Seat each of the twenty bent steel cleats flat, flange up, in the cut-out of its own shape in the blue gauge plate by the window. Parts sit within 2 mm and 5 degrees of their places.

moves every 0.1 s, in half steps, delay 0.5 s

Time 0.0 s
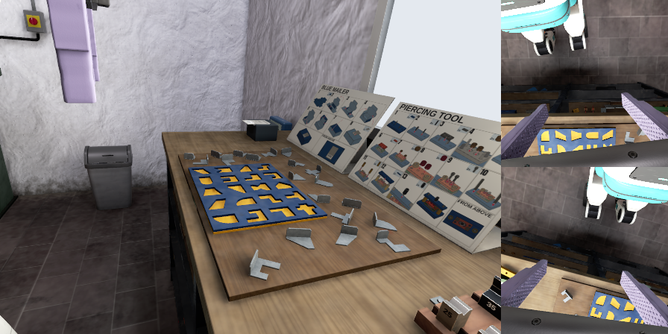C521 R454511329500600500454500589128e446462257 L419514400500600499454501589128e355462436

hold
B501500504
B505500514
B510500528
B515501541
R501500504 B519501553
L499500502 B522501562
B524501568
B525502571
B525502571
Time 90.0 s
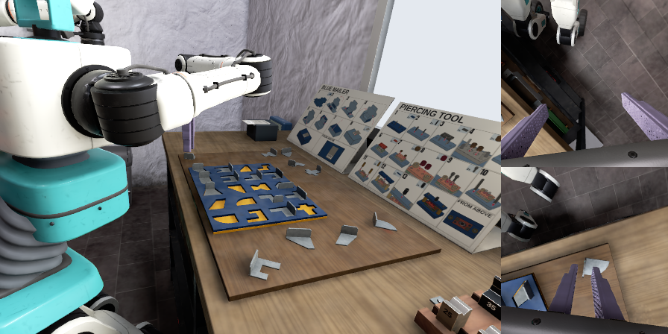C521 R453575474500600500509500600024e502508417 L379544480500600500402500521128e306486468

R500500500
hold
hold
hold
R500500500500500500476
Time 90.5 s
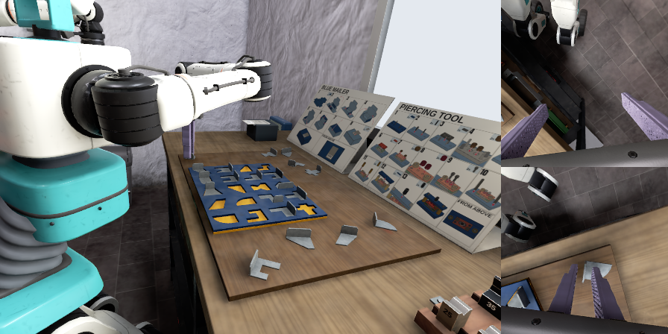C521 R453581474500600500510500599024e502511417 L379544481500600500402500521128e306486468

hold
hold
hold
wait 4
R500492500
R500480500
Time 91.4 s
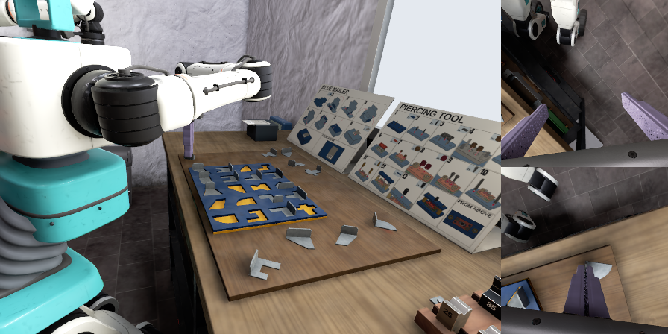C521 R453581474500600500510500599002e502511417 L379544481500600500402500521128e306486468

R500462500
R503452497500496500500
R512462484500486500500
R524480467500474500500
R545492445500454500500e555496450
R561498424500436500500e569500432
R569500410498426501500e577506414
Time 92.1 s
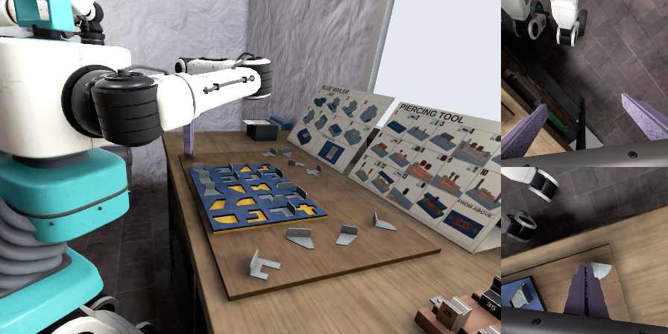C521 R453575474500600500510500600001e502507417 L379544481500600500402500521128e306486468

R574500404498422501500
R576500402498420501500
R576500402498420499500
R578502401498420499500
R578502401498418499500
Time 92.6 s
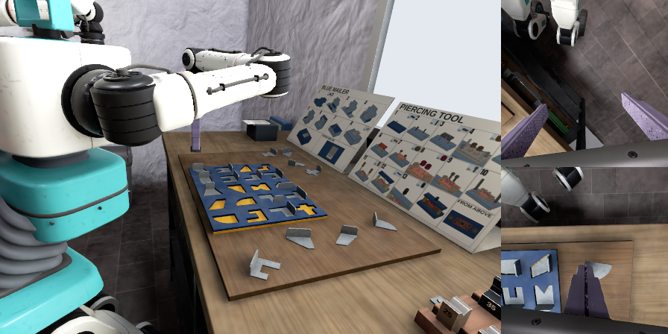C521 R464570460500600501468499595001e517507401 L379544481500600500402500521128e306486468

R578500401498418499500e524512370
R576500404498420499500
R571500407498424499500
R565502415498430501500
R551504435498446501500
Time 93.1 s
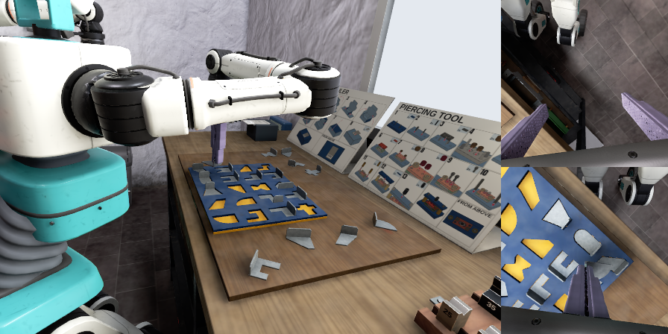C521 R485570433500600501411499546001e532512369 L379544481500600500402500521128e306486468

R534508456498464499500
R517510479499482498500
R507510494499494498500
hold
hold
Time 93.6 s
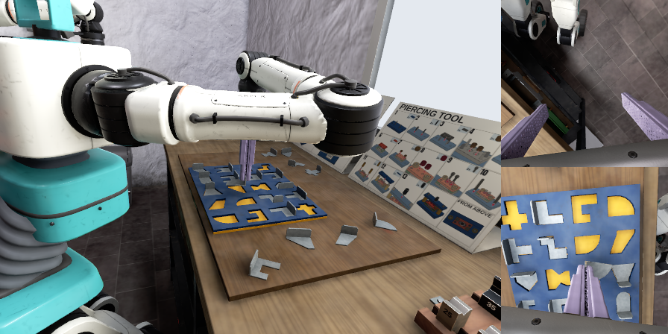C521 R504571408499600501403499477001e531517336 L379544480500600500402500521128e306486468

hold
R500506500
R500514500
R499520498
R499520498
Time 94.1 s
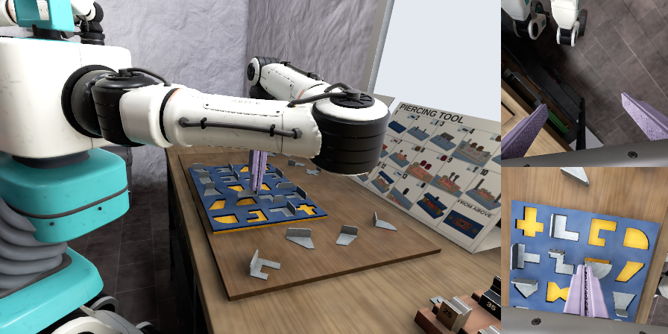C521 R508573404500600500406500465001e530518333 L379544481500600500402500521128e306486468

R500518500
R500514500
R500510500
R500506500
hold
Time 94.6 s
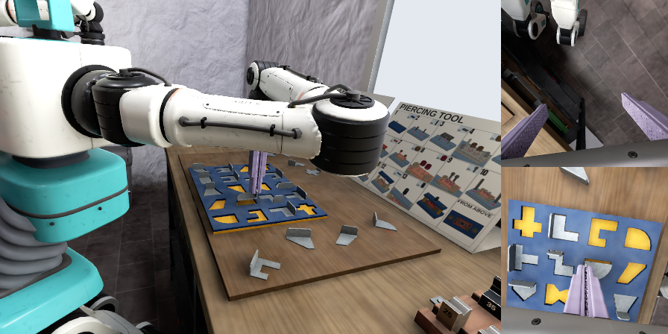C521 R508576403500600500406500465001e530518332 L379544480500600500402500521128e306486468

hold
R500500500500502500523
hold
hold
hold
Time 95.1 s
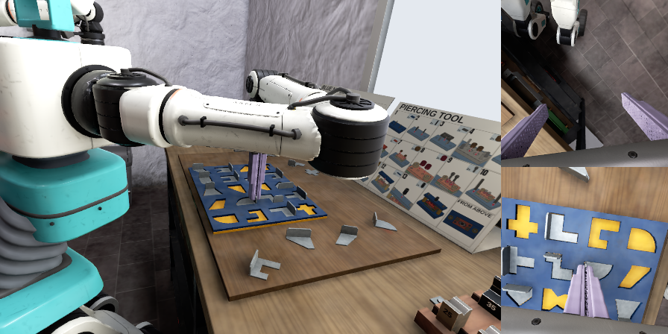C521 R508579403500600500406500465001e530519332 L379544480500600500402500521128e306486468

hold
hold
hold
hold
R500494500
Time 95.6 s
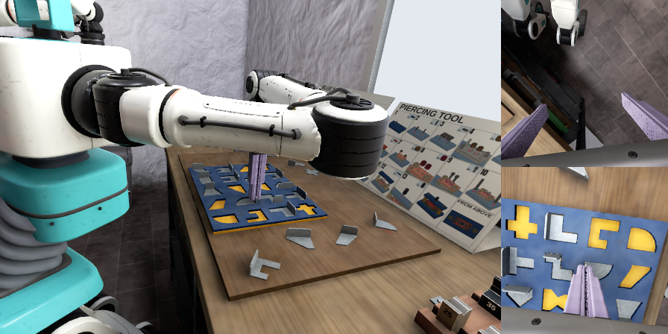C521 R508579403500600500406500466016e530519332 L379544480500600500402500521128e306486468

R500484500
R500460500
R500436500
R499420502
R501416502
R500430500e504478514
R499452498
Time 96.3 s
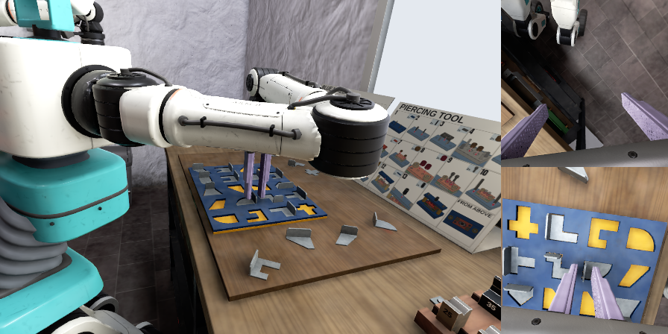C521 R508576403500600500406500466024e530518332 L379544480500600500402500521128e306486468

R500476500
R501492502
hold
hold
B500500499
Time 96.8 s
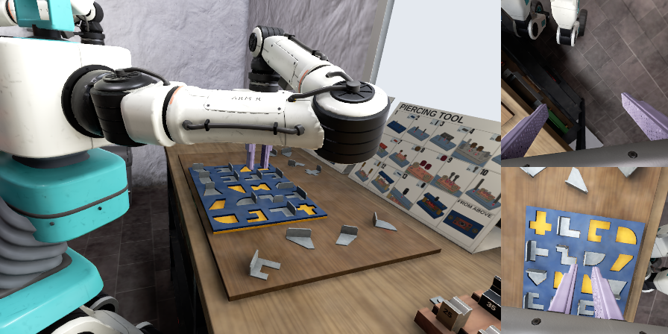C521 R508556404500600501406501466024e531513336 L379544481500600500402500521128e306486468

B500500491
B500500475
R501500498 L502500499 B500500459
B500500446
R501500498 L502500499 B500500438
B500500436
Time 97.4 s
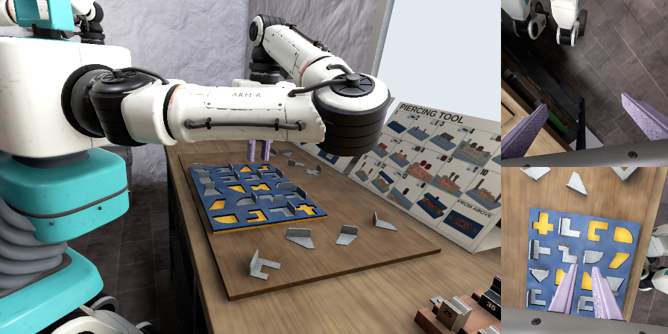C521 R508554403500600500406500467024e531513336 L379544481500600500402500521128e307486469

B500500439
B500500447
B500500460
B500500476
R499500502
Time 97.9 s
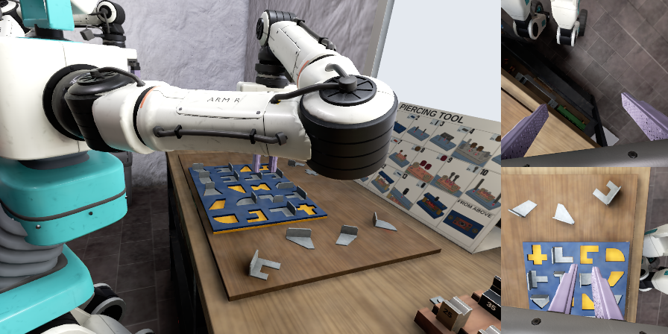C521 R511554382500600500401500485024e520513309 L400544482500600500408500539128e328486486

L498500501
hold
R500500500
L500500500
hold
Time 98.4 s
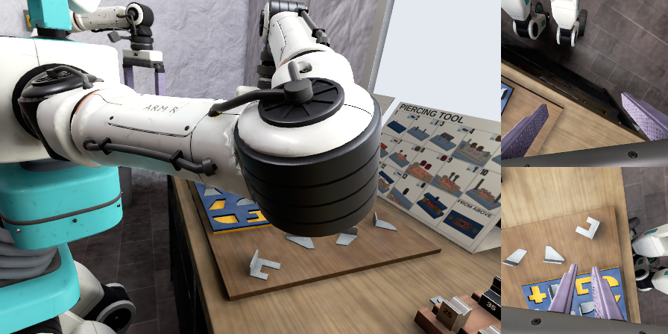C521 R511554364500600501400500500024e510513293 L417544480499600500415500553128e344486494

hold
R506502500500496500500
R516506504500488500500
R538516511500468500500
R562528515500448500500
R584538519500430500500
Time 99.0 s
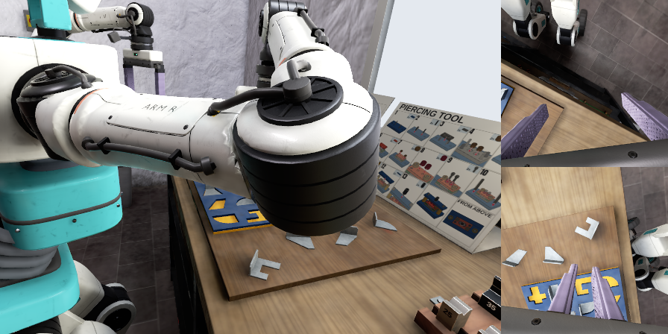C521 R511554364500600500400500500024e510513294 L416544480500600500415500553128e343486494

R600544526499416498500
R607546528501410498500
R606544526501410498500e521506540
R602538525501414498500e519500542
R595532525501420498500
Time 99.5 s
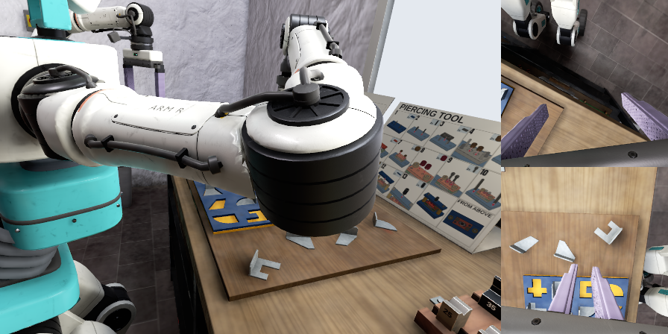C521 R524560368499600500407499462024e512515297 L416544480500600500415500553128e343486494

R573524518501440496500
R547520513501460496500
R524516506501480498500
R509512504499494498500
hold
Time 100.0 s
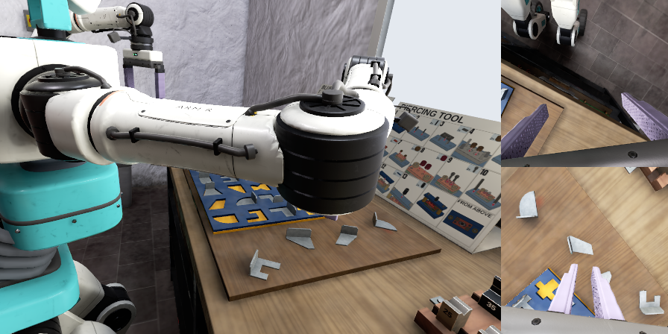C521 R552571375499600500465500406024e518517309 L416544480500600500415500553128e343487494

R500502500
R500500500502500499500
hold
R500502500
R500512500
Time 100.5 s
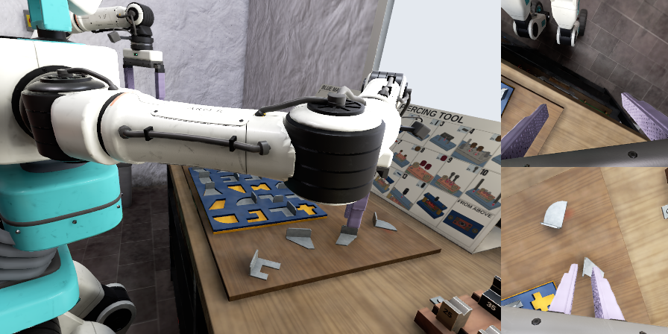C521 R559575376500600500483500401024e520518313 L416544480500600500415500553128e343486494

R502520499500498500500
R502524499
R500520500
R500512500
R500504500
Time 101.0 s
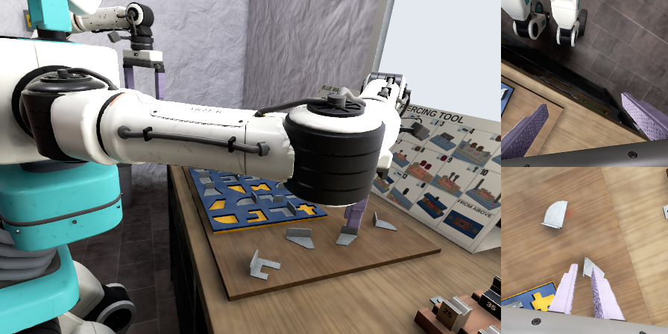C521 R559576376500600501483501401024e520518312 L416544480500600500415500553128e343486494

hold
hold
R500500500500500500476
hold
hold
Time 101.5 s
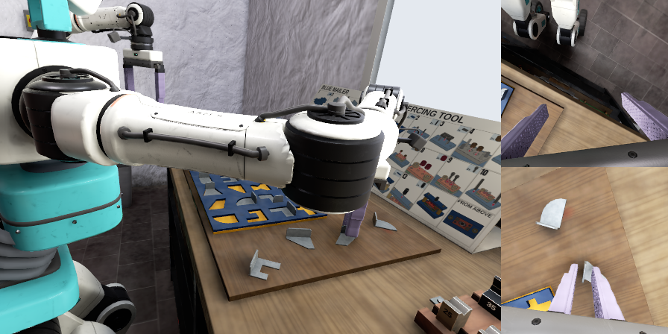C521 R559581376500600500484500401024e520519312 L416544480500600500415500553128e343486494

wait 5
R500490500
R500480500
R499462502
R497452503500504500500
R484462502498516501500
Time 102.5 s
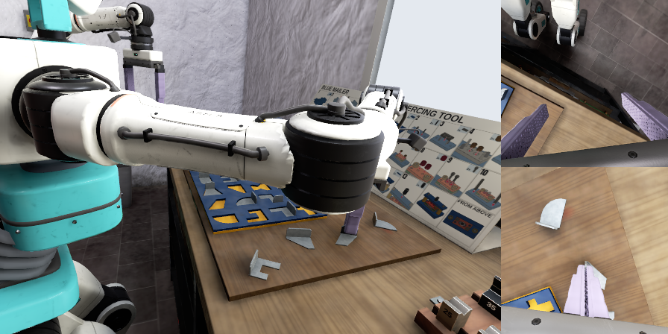C521 R559581376500600500484500401001e520519312 L416544480500600500415500553128e343486494

R466480505498534501500
R443492511500560500500
R421498514500582500500e492494479
R411502517500592500500
R409500517501596502500
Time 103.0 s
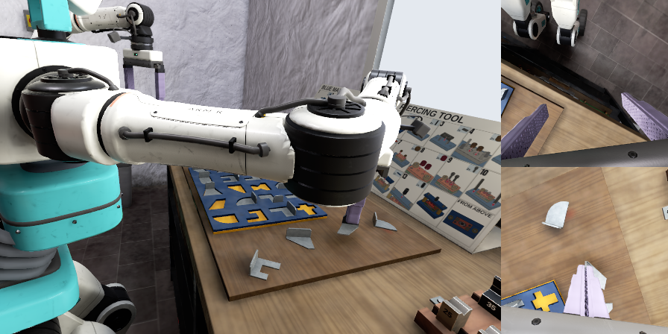C521 R558572377500600500481501402001e520517313 L416544480500600500415500553128e343486494

R408502518501596502500
R408500518501596502500
R408500518501596502500e503490512
R408500518501596502500
R409500517501596502500
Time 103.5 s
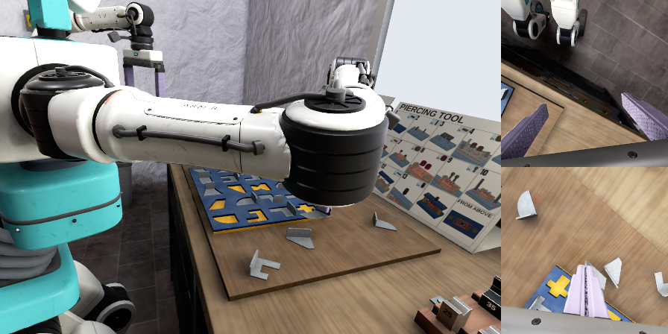C521 R539570380501600500423501436001e518516309 L416544480500600500415500553128e343486494

R412500519501594502500
R412500519501594502500
R412500519501594502500e511482541
R418500517501588502500e509478543
R435504513501566502500
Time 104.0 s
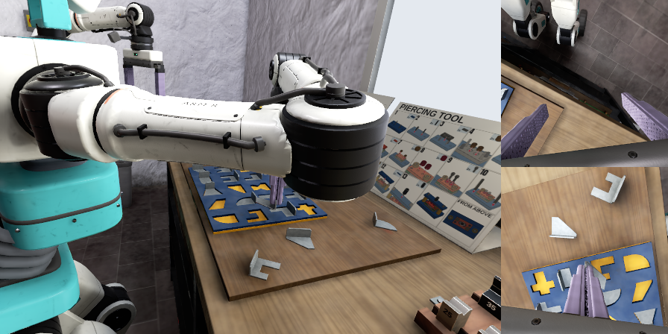C521 R513570385501600500402501522001e519515312 L416544480500600500415500553128e343486494

R458508507501544502500
R481510505502524501500
R494510502
R498506501501500502500
hold
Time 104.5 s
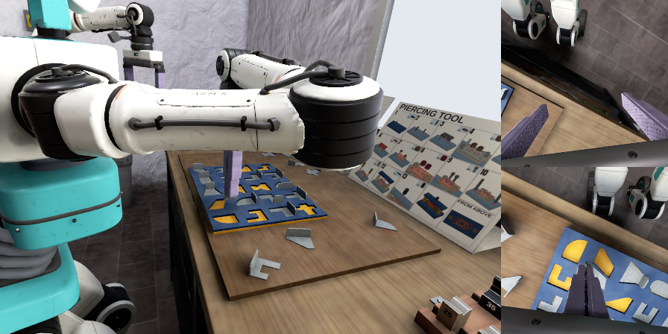C521 R490571390501600499452501588001e522511324 L416544480500600500415500553128e343486494

hold
hold
R500506500
R500514500
R500520500
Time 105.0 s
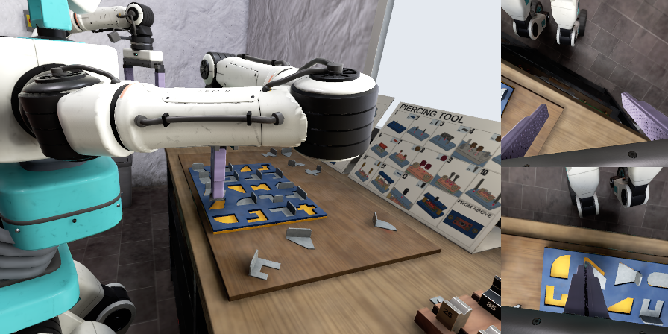C521 R486573390500600500465500594001e522511325 L416544480500600500415500553128e343486494

R499520498
R502518499
R500514500
R500510500
R500506500
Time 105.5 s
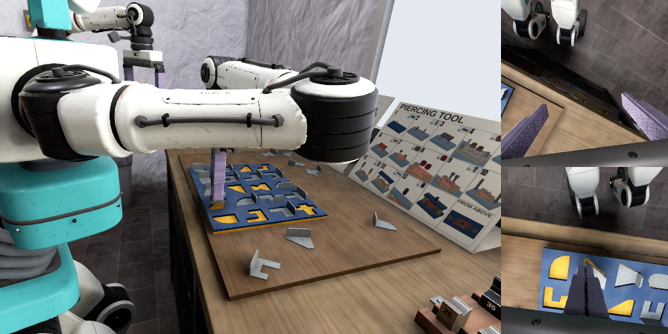C521 R486575390500600500465500594001e522513325 L416544480500600500415500553128e343486494

R500504500
hold
hold
R500500500500500500523
hold
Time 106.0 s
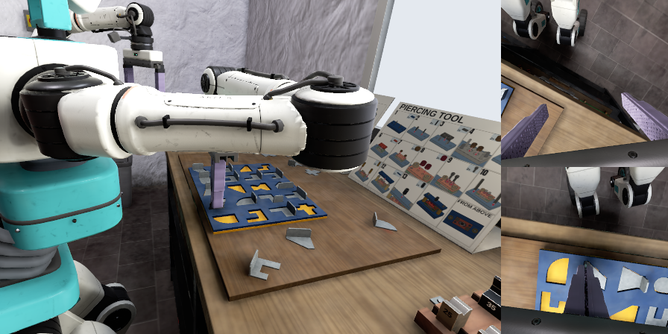C521 R486579390500600500465500594001e522514325 L416544480500600500415500553128e343486494

hold
hold
hold
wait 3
R500492500
R500480500
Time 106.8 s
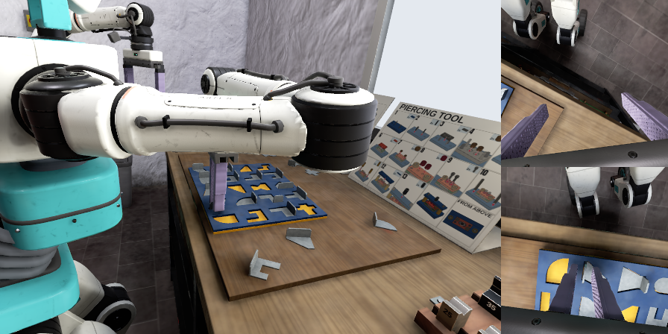C521 R486579390500600500465500594024e523514325 L416544480500600500415500553128e343486494

R506470500500504500500
R516466500500512500500
R541478500500530500500
R568492501500546500500
R593500500500562500500
R610500500500576500500e492500471
R618500500500580500500
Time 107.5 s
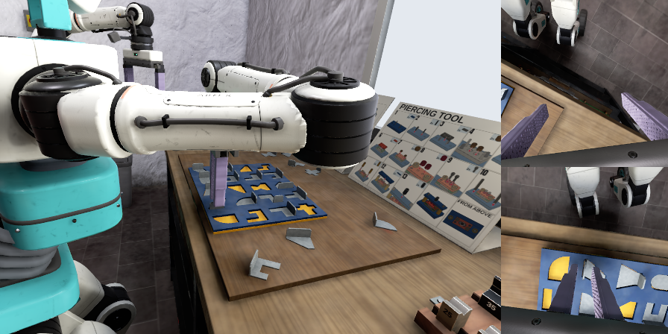C521 R487574390500600500468500595024e522512324 L416544480500600500415500553128e343486494

R620500500499580498500
R618500500499582498500
R618500502499582498500
R618500502499582498500
R620500502499582498500e505490528
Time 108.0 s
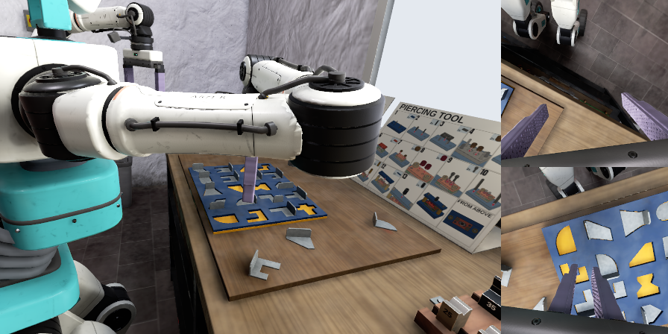C521 R511572390499600500523500597024e520513316 L416544480500600500415500553128e343486494

R620500502501580498500
R618500502501580496500
R612502502499576496500
R604500504499570496500
R580504504499554496500
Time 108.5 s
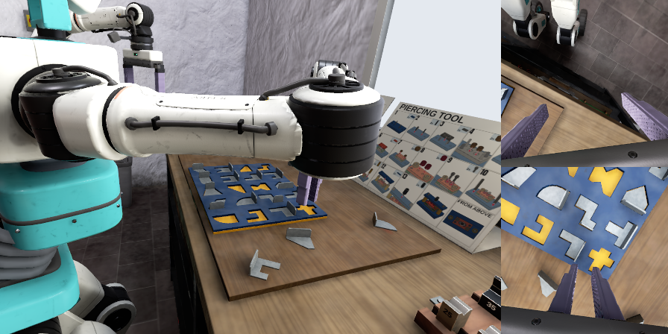C521 R543572390498600500585502552024e522513321 L416544480500600500415500553128e343486494

R550510503501534498500
R526512504501518498500
R511512503
R503508503
hold
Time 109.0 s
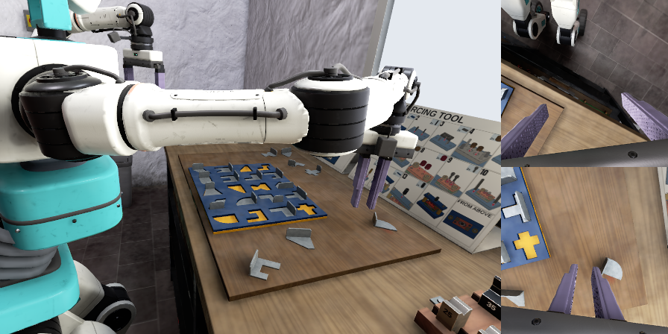C521 R574572390499600500599501483024e523513337 L416544480500600500415500553128e343486494

hold
R498510501
R498522501
R500526500
R500522500
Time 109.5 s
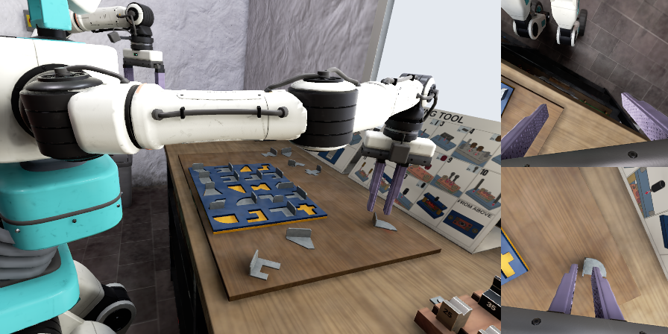C521 R579575390499600500596501471024e523514340 L416544480500600500415500553128e343486494

R500512500
hold
hold
R501500502500502500476
hold
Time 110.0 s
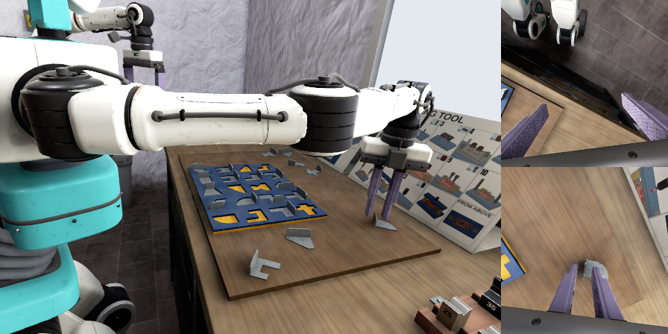C521 R579580390500600500596500472024e524516339 L416544480500600500415500553128e343486494

hold
hold
hold
hold
R500490500
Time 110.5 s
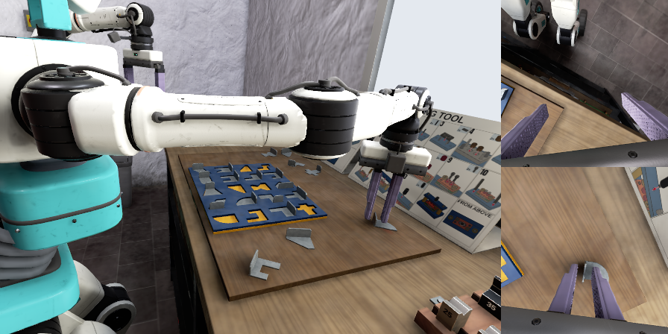C521 R579580391500600500596500471016e524516340 L416544480500600500415500553128e343486494

R500480500
R498464501500498500500
R496452499500496500500e498474499
R487460499500484500500e497476488
R474478496498466501500
R457492495500440500500
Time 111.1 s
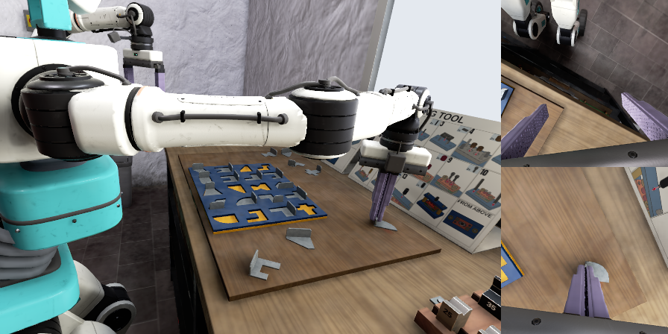C521 R579579391500600500596500471001e523515340 L416544480500600500415500553128e343486494

R440498493500418500500
R430500492500406500500
R425500491499400502500e492500446
R423500491499398502500e492498454
R421500492501398502500e494502460
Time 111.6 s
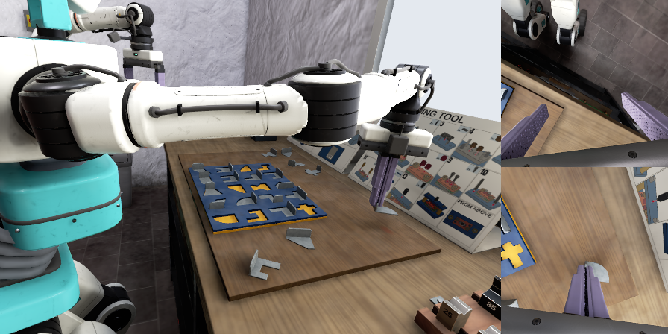C521 R574570390500600500600500491001e523511334 L416544480500600500415500553128e343486494

R423502491499396502500e493506465
R423502491499396502500e492502469
R424500493499398502500
R424498493501398502500
R423500491501398502500
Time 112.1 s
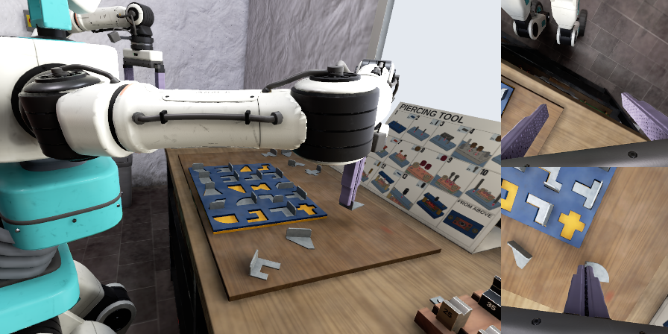C521 R554570388501600500567500574001e521512320 L416544480500600500415500553128e343486494

R423502491499396502500
R423500491498396501500e496496491
R424500493498398501500
R424500493499398502500
R425500491499398502500
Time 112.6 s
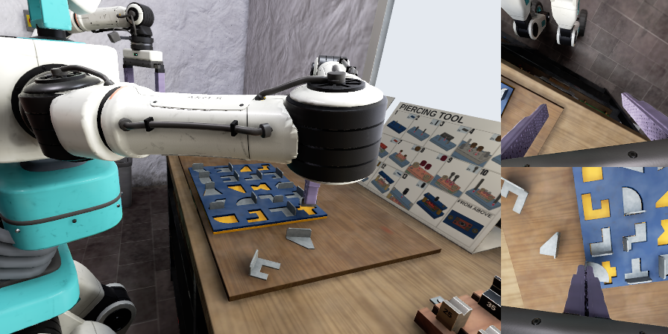C521 R533570386501600500474500597001e519514312 L416544480500600500415500553128e343486494

R430500492501402502500
R434500492501412502500e500496500
R449504495499434502500
R468508498499456502500
R485510500501478502500
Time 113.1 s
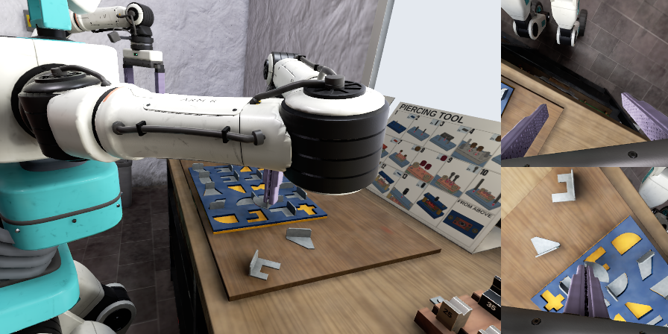C521 R512570383501600500405501530001e519514310 L416544480500600500415500553128e343486494

R494510500500492500500
hold
hold
hold
R502506499
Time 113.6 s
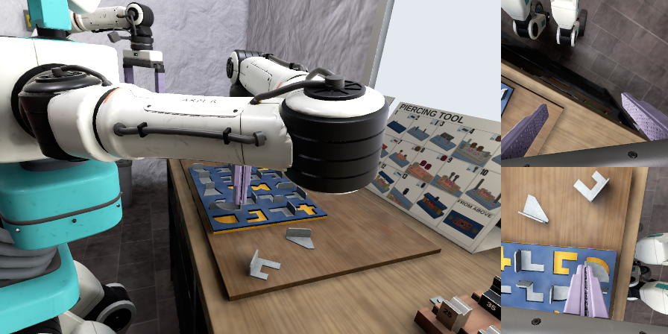C521 R498572382500600500406500467001e519514311 L416544480500600500415500553128e343486494

R502514499
R499520498
R499522498
R500518500
R500514500
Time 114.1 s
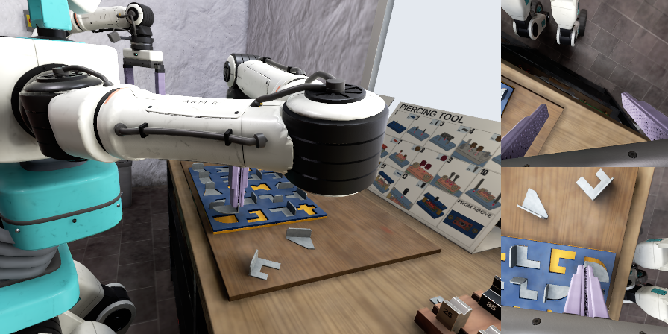C521 R498573382500600500406500465001e519514311 L416544480500600500415500553128e343486494

R500510500
R500508500
hold
hold
R500502500500500500523
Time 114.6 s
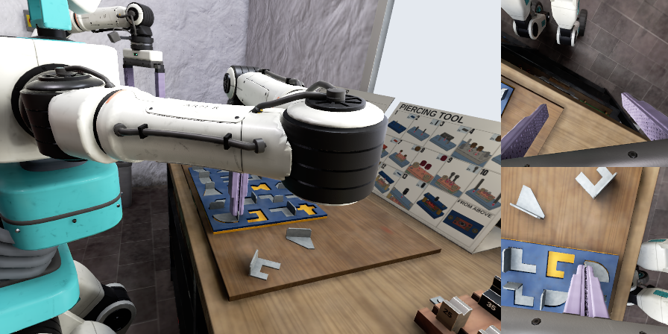C521 R498578382500600499406500465001e519517310 L416544480500600500415500553128e343486494

hold
hold
hold
hold
hold
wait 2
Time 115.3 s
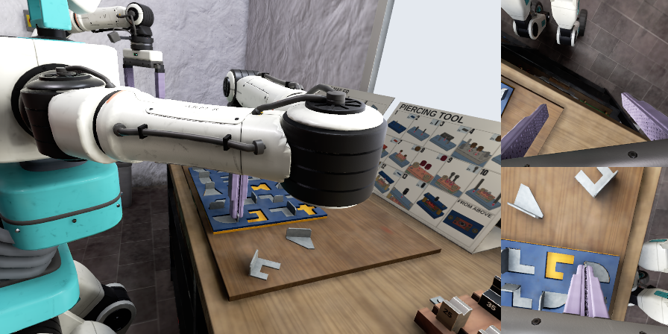C521 R498579382500600500406500465002e519517310 L416544480500600500415500553128e343486494

R500494500
R500484500
R502462499
R502438499500502500500
R507416494500508500500
R513402488500514500500e495464495
R518400483500520500500e492462492
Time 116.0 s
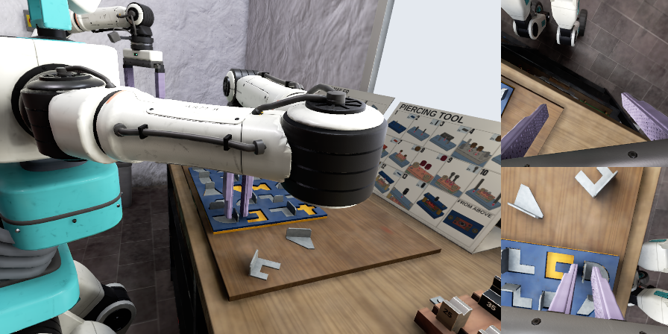C521 R498578382500600500406500465024e519516310 L416544480500600500415500553128e343486494

R524410479500524500500e492470492
R524434481500522500500e493482489
R519460485498518501500e496488491
R512482489498512501500
R507494496500506500500
